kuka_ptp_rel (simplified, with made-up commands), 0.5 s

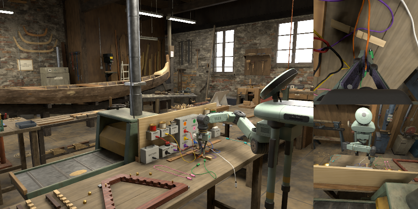R joints 42 107 -76 120 112 -93 150, 592 145 67, 0 0 -100, -93 -36 0, 2. Torso joints 588. Base. Camera -389 1554 698, 71 -69 -16, -70 -72 -2

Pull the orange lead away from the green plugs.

PTP_REL {A1 1.88, A2 7.95, A3 13.34, A4 -1.85, A5 6.81, A6 -10.20, A7 -5.81}
GRIP(0.0)
